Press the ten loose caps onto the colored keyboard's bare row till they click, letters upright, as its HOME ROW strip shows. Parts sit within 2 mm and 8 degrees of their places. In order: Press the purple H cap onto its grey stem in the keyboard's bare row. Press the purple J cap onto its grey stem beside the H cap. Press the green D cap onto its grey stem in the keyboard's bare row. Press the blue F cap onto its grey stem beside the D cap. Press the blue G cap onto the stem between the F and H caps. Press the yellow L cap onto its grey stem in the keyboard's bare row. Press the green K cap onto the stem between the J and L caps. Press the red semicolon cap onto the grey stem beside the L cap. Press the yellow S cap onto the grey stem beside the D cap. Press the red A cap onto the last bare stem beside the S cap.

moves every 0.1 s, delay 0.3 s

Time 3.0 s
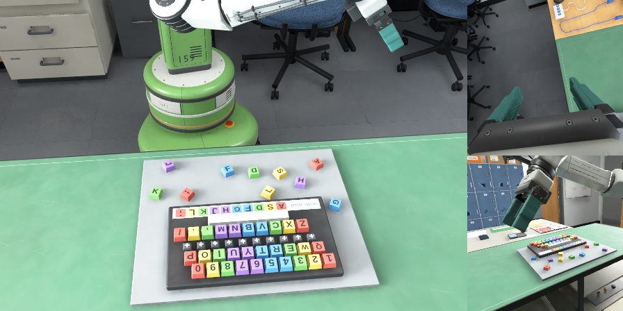C546 R584615455561578512511506401094e470597452

hold
B502500500
B508502500
B515504500
B521505500
B527505500
B531506500
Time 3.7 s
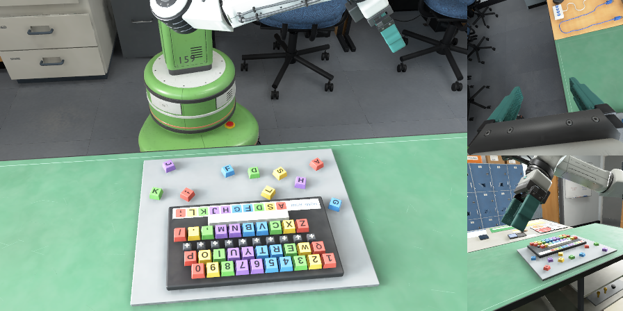C546 R585615453562578512511506401094e471597451

B534508500
B534508501
B533507501
B530506500
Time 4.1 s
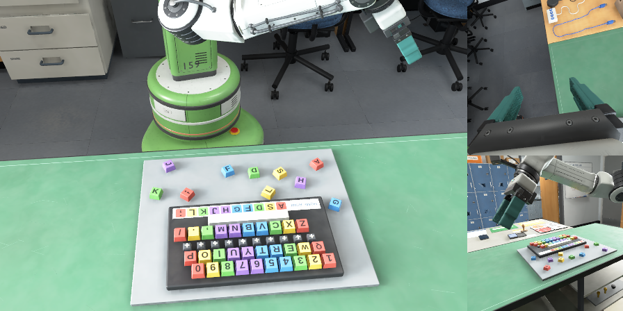C546 R590615443561578512511506401094e476597441

B526506500
B520505500
B513503500
hold
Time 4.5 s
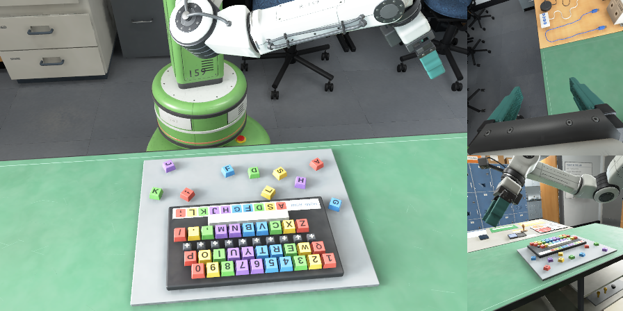C546 R598616429561578512511506401094e483597428

hold
hold
R500500500
hold
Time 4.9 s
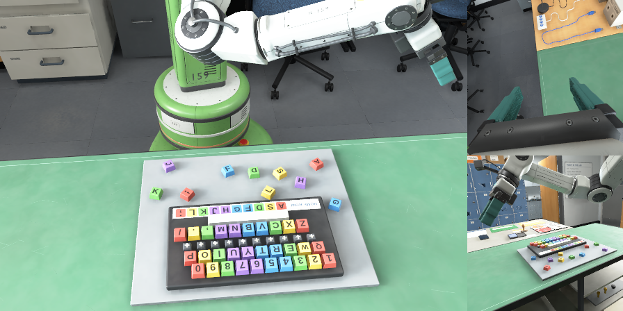C546 R600616425561578512511506401094e486597422

hold
R500501500
R500505500e500506500
R500512500e500512500
R500518500e500518500
R500523500e499522501
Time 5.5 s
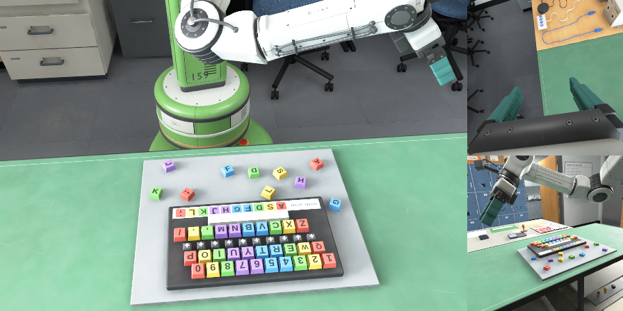C546 R600616425561578512511506401094e486597422

R500525500e499524502
R500523500e499522501
R500521500e500521500
R500520500e500521500
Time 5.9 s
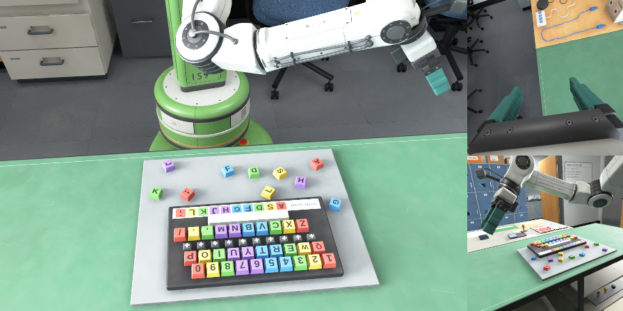C546 R600622425561578512511506401094e486604423

R500520500e500521500
R500521501e500521500
R499521500e500521500
R499520500e500521499
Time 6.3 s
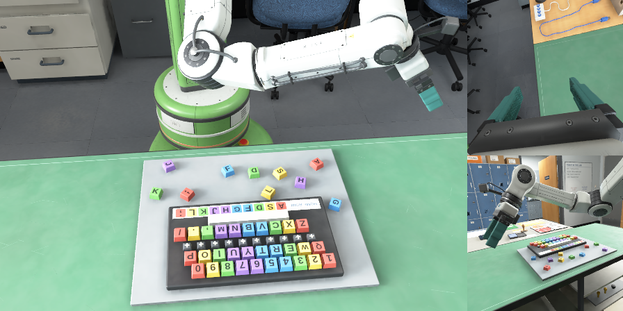C546 R600632425561578512511506401094e486613423

R500521500e500522500
R500521501e500521500
R500520500e500520500
R500518500e500519499
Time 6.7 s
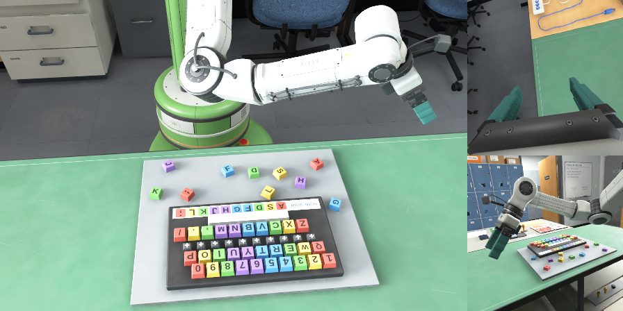C546 R600642425561578512511506401094e486622423

R500515500e501518498
R500508500e501512497
R500502500
hold
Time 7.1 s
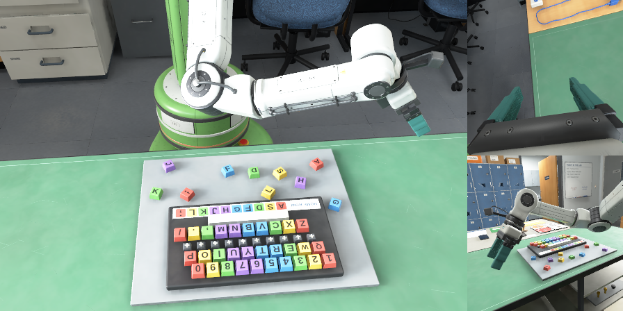C546 R600649425561578512511506401094e486631423

hold
hold
hold
R498501499500503501500
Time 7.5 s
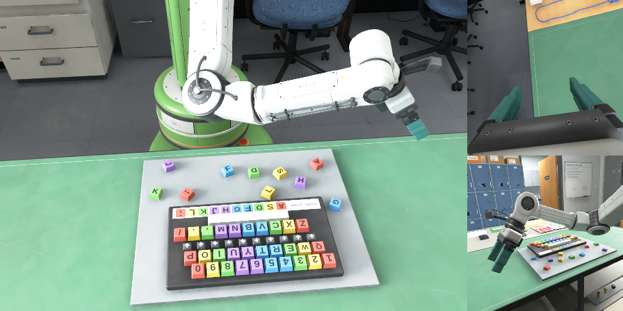C546 R600652425561578512511506401094e486634422

R495501497500509503489
R488501493500519507500
R480501488500529510478
R472501485500537509500e497501501
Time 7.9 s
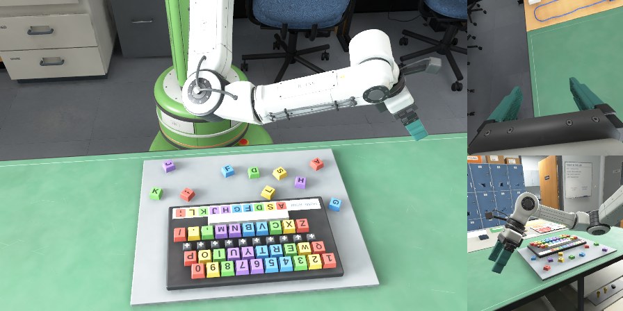C546 R600653425561579510508506401094e486634422

R466500483499542506468e493507506
R457499482495542498500
R451497481490537490476
R455496483485522484500e440513528
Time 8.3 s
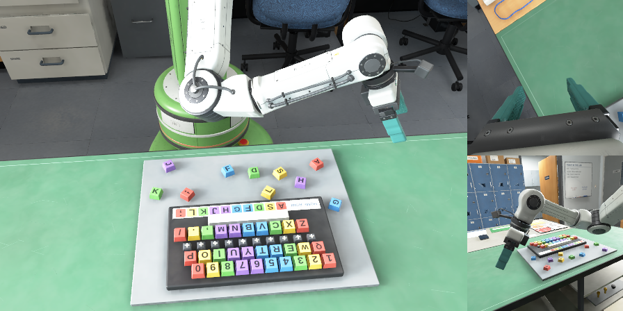C546 R590653420550585485464505407079e485633422

R462497486481507482500e426493522
R467500488482496483500e420481523
R470503490486489486500e425483533
R472505490490484489500e434475530
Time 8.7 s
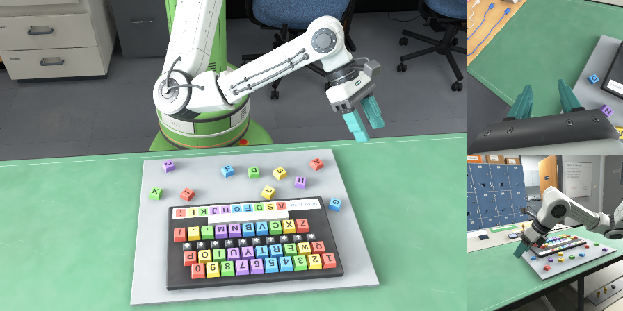C546 R572652412550572451429502429050e469640431

R472508489493482492500e443462519
R472510488497482495500e455442498
R473510487500482499500e469423477
R473511487501483502500e486408461
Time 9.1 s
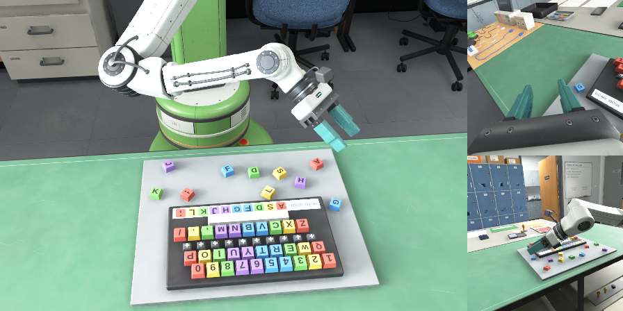C546 R561653408568552448439500421050e438632442

R474511487502484505500e506402454
R476512488503485508500
R480509489503488509500
R485506492502492508500
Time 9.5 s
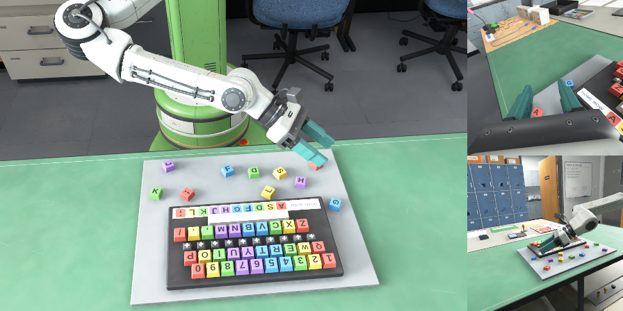C546 R548659403581550468463500407050e424603436

R492503496501496505500
R497501499
hold
hold
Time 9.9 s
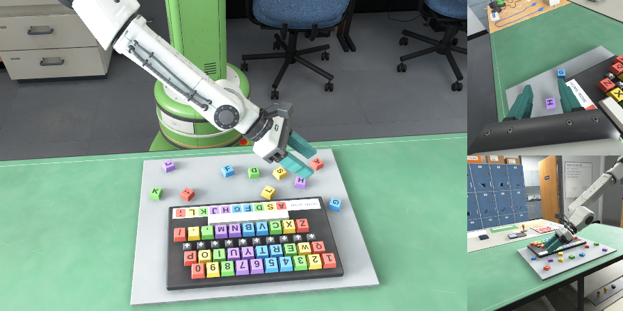C546 R540662398578560482478500403050e436569420

R500501500500500500483
R499505500500499500500
R499511500
R499515501
R498517501
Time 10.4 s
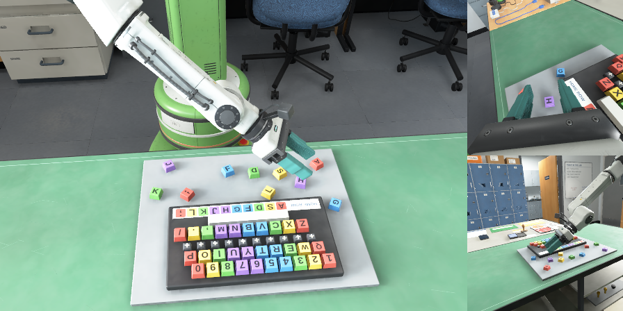C546 R540662398578560483478500402050e438566419

R498517500
R499515500
R500511500
R500507500500500500482
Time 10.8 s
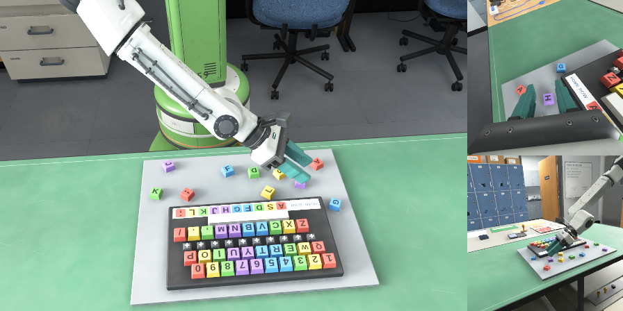C546 R539668398578560483479500402035e439571418

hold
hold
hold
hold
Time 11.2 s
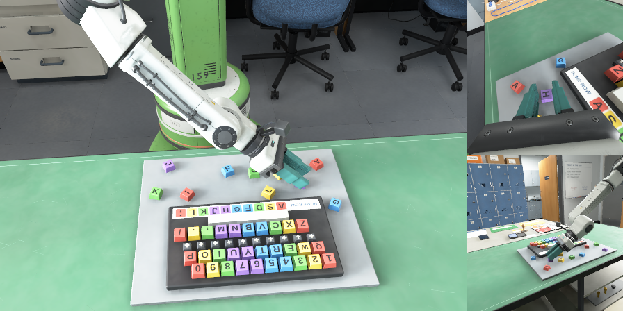C546 R539673398578560483479500402025e439575418

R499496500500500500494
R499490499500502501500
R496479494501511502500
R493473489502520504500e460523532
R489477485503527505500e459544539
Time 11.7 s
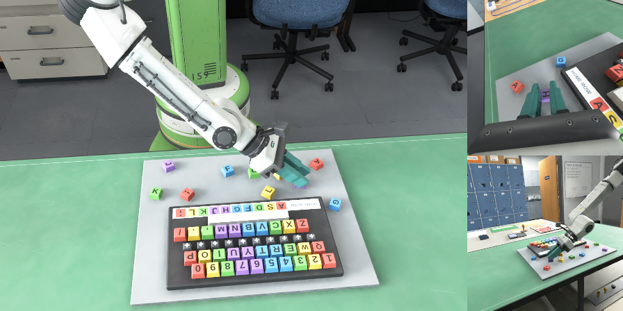C546 R539673398578560483479500402021e439575418

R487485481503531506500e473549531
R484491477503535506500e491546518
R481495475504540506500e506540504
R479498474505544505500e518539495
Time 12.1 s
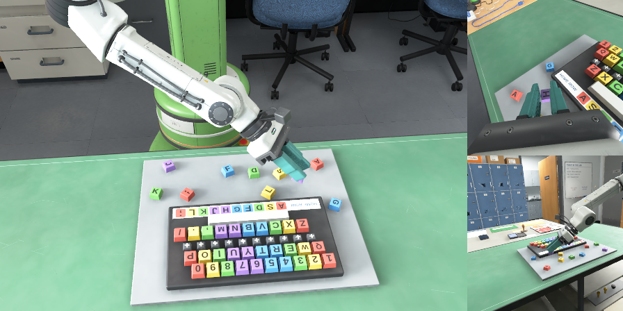C546 R536664395569565467456501410022e426583428

R479500474505546503500e527539489
R479501475504547502500e534536484
R478501475502547502500e538530481
R477501477501547501500e541511474
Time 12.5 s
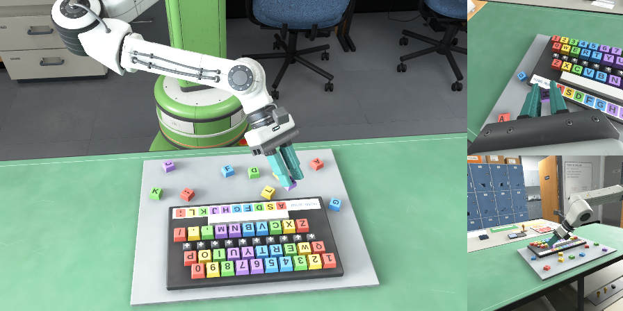C546 R529661384537572442415501447021e427600432

R478501478499547501500e543487465
R479501478497547502500e546471460
R479500478496546504500e550466462
R479499478495546505500e552469468
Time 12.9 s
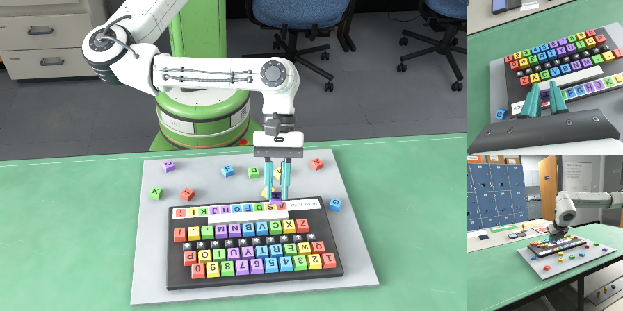C546 R520661375499575434400501503021e441611425

R480498479495546506500e556471473
R482498480495545507500e556476479
R484498482496541508500e555481485
R486500485497534507500e548490491
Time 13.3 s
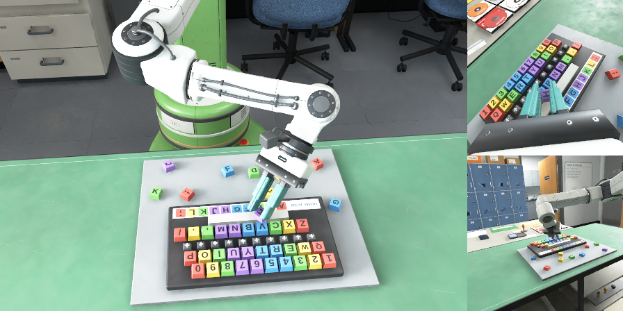C546 R510662365450571451430499571021e460599410

R491503490498522505500e532497497
R495505495499511502500e518501499
R498504499
hold
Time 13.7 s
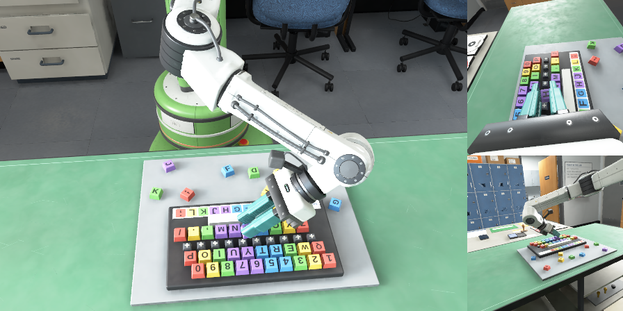C546 R503662358423562486481499598021e483591404

hold
R499500500
R499504500
R499508500e503501500
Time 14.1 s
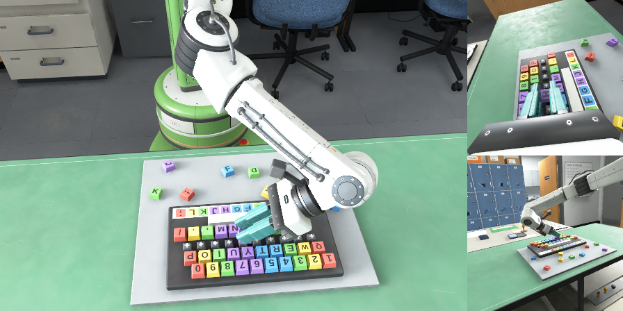C546 R502663357421560493491500600021e487592403

R499508500e506499499
R499505500500500500510e505498499
R500503500500500500506
hold
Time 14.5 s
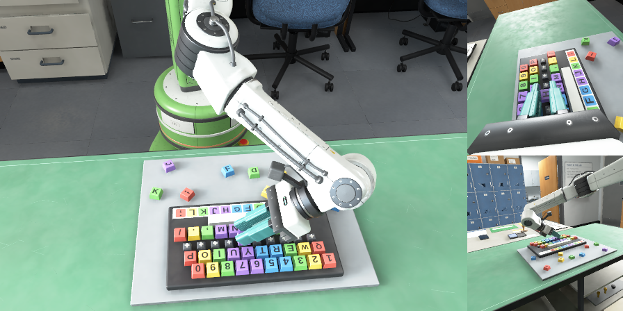C546 R502665357421560493491500600021e488592403

hold
hold
R500498500
R500496500500500500483e501495499
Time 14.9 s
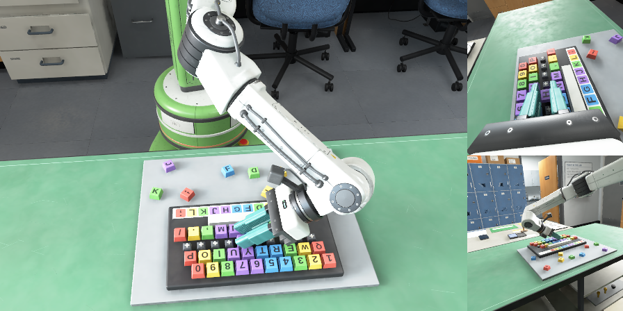C546 R502667356420560493491500600027e489592403

Re502494499
hold
hold
R499500500
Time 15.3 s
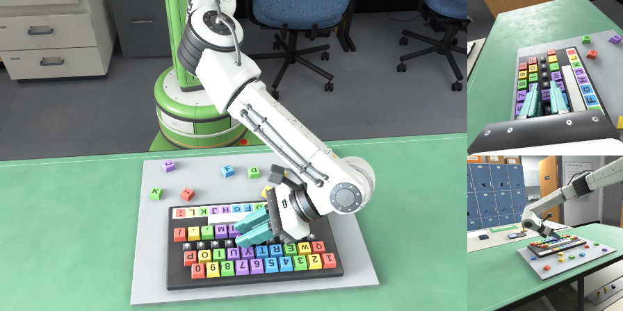C546 R501666356420560493491500600018e489591403

R499502501
R500505501
R500506501
R500506501
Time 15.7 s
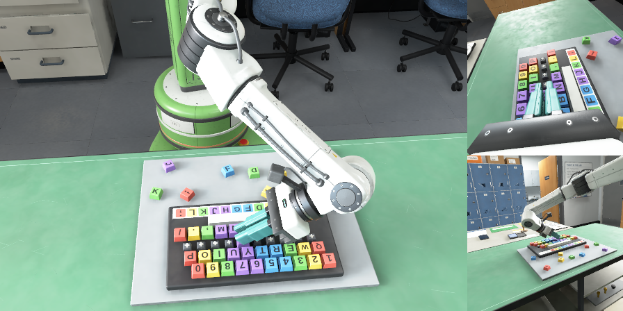C546 R501666356420560493491500600009e489590403

R500506501
hold
hold
hold
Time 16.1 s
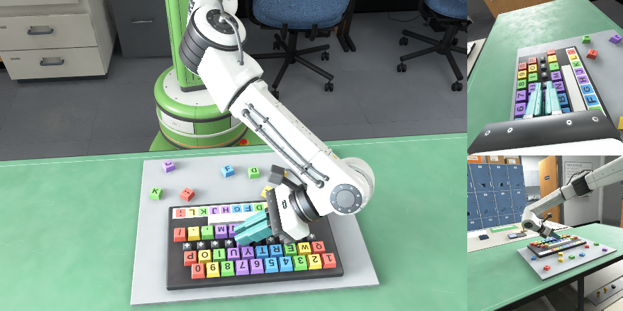C546 R501667357420560493491500600009e490591403

R498501502501499499500
R496496504501496498524
R490492510501489495500e468479499
R485489517501481493500
R480492523502475492500
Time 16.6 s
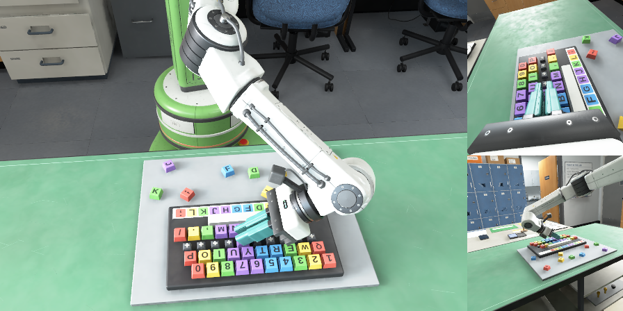C546 R502667357420560492490500600009e490591403

R478497526504471491500
R476500529505467492500
R474501533505463493500
R474500537505460495500
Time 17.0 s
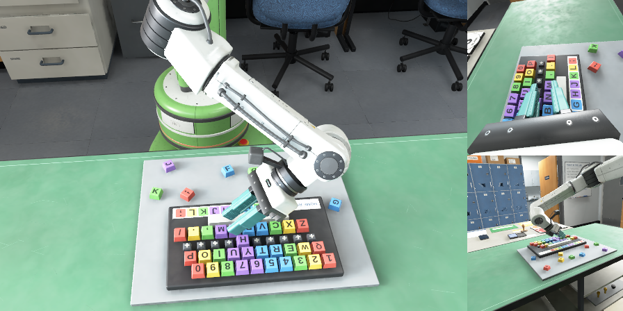C546 R496664363430566475466500594030e472580404

R473500539504459497500
R473501540502459499500
R473500540499459501500
R476500540497461501500e447483556
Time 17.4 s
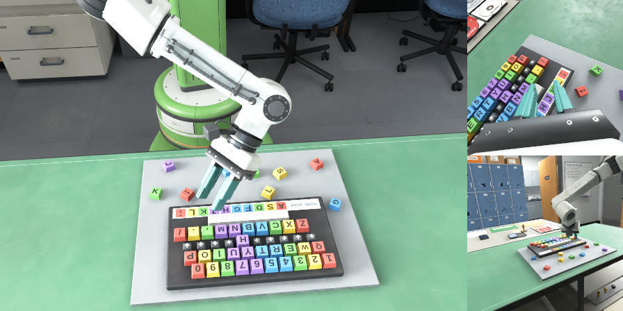C546 R486664374453574452429500570033e446567414

R484502531497471500500e438512569
R491500517497483500500e438540578
R493498508497490499500e453543573
R493498507497491499500e469532562
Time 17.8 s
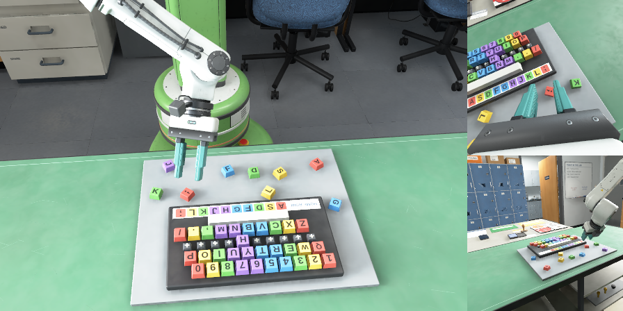C546 R474664392492574433401500511033e424556434

R493499508497491500500e480522550
R494499508497491500500e486515541
R494500509497491499500e490509538
R494500509498491499500e493503532
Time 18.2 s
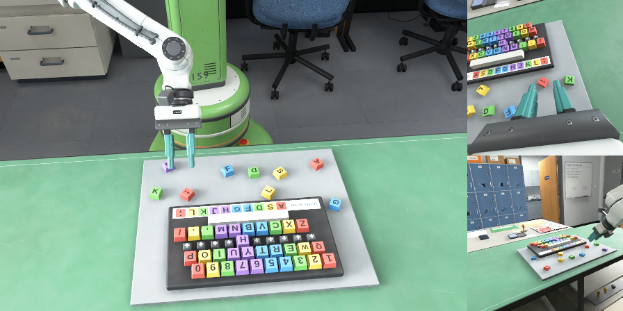C546 R471664398505572431400501493033e404571463

R493500511498489499500e494500533
R489506517495482499500e494500544
R484513523493477498500e496500548
R488514519495483498500e498503532
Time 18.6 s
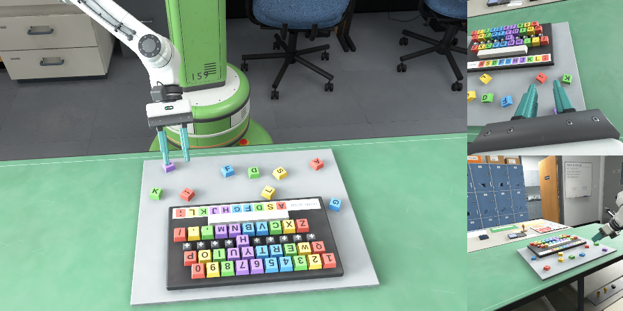C546 R468663402516569429402500478033e399575479

R494512509498492498500
R500507502
hold
hold
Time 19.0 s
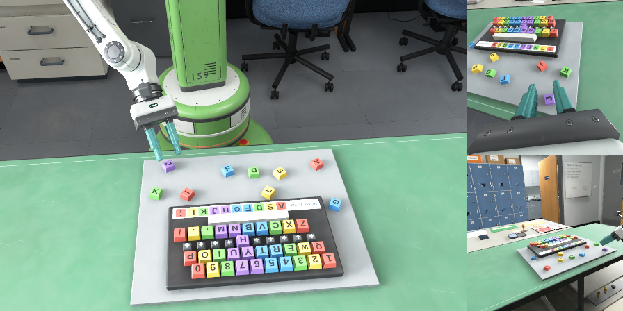C546 R462667409535563431411499454033e398575495

R500500500
hold
R499502500500499500500
R497506499500497500500
R497508499500497500500
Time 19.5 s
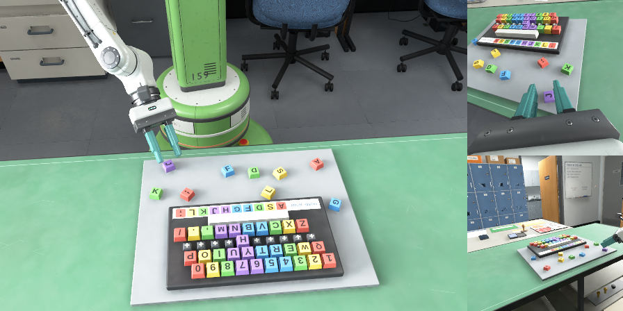C546 R462669410538563432412500452033e398576495

R498509499
R500507500500499500482
hold
R500501500
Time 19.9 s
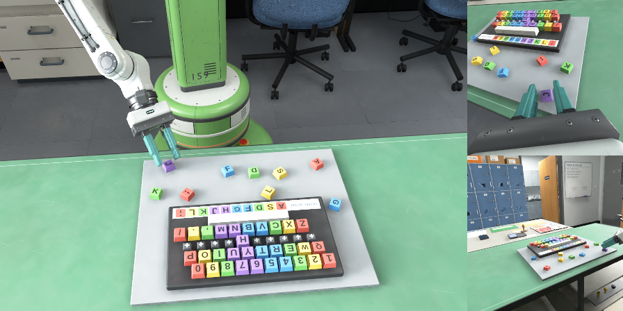C546 R461671409540563433414500450033e398576494

hold
hold
hold
hold
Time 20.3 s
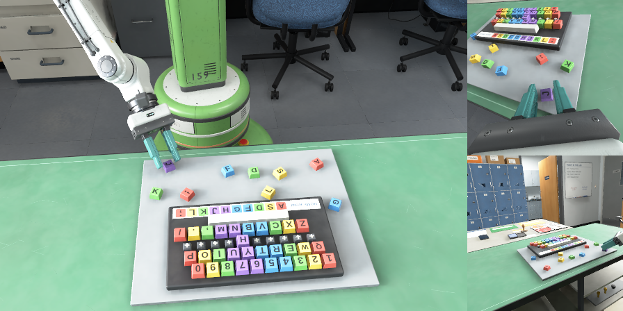C546 R462673409540563433414500449033e398578493

hold
R500497500500501500494e500503506
R500493500
R503485494501506501500
R509475485504514502500e500512507
